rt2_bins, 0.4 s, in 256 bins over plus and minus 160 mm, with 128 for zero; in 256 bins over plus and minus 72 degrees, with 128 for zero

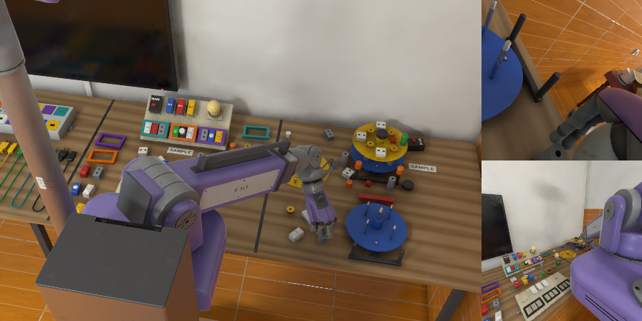R 338 -362 54, 0 -1 -100, -83 -55 0, 28, tips 15 25 122, 24 66 123, 6 69 123, -8 31 79, -18 32 70. Base. Camera -623 -305 1312, 68 13 -72, 19 -98 0

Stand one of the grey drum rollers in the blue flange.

0 128 128 126 128 128 128 218 128 133 128 128 125 128 128 123 128 128 128 128 128 128 128 128 128 128
